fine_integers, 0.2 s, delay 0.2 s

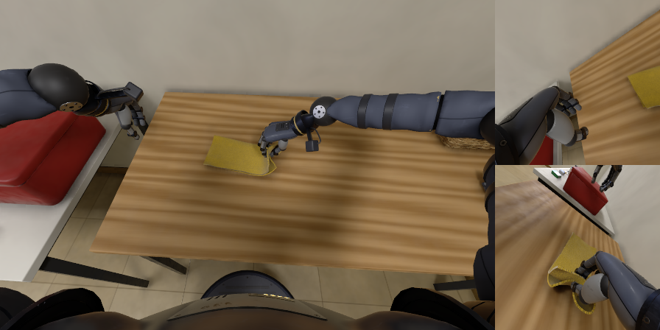R 532 -77 62, 2 7 -100, 22 97 7, 2, tips 16 42 122, 21 60 126, 4 58 125, -13 53 122, -28 54 109. L 518 300 193, 0 0 -100, -100 -9 0, 36, tips 15 -22 125, 21 -72 126, 4 -72 126, -13 -73 122, -28 -75 109. Base. Head 0 55. Camera 122 0 583, 57 0 -82, 0 -100 0
53186,-7702,6196,3538,31121,1087,205,1603,4191,12171,2063,5963,12572,420,5829,12542,-1319,5294,12221,-2792,5359,10914,51832,29974,19330,-23128,21188,15,3575,1491,-2151,12452,2077,-7236,12561,388,-7217,12556,-1276,-7291,12182,-2765,-7471,10920,0,0,0,-16,9600

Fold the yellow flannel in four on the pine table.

53252,-7346,6674,3536,31118,958,0,2063,7467,10277,1953,3481,11473,475,4606,11934,-1300,5175,12186,-2784,5307,10912,51830,29995,19314,-23134,21187,13,3595,1502,-2131,12474,2075,-7242,12558,391,-7224,12553,-1279,-7297,12180,-2760,-7489,10920,3,0,2,-16,9573
